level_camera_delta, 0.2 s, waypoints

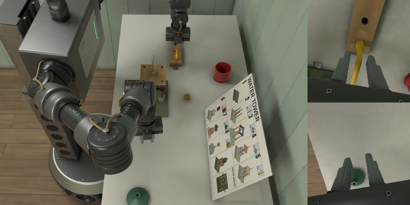R -30 1058 575, 0 100 0, 99 0 12, 25. L 106 1123 1106, 0 100 1, 100 0 -1, 30. Base. Camera 1989, 0 82 57, 100 0 0

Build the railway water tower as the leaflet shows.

R500500500 L500519500500500500500 B500500500
